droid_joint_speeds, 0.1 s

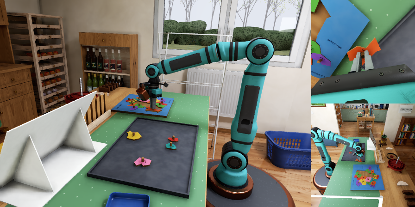R joints 10 -6 117 0 70 -58, 565 -84 83, 0 0 -100, -75 66 0, 10. Camera 349 1089 527, 16 -93 -33, -98 -18 4

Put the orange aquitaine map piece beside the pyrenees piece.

[0.43, 0.13, -0.13, 0.01, 0.01, -0.35, 1.00]
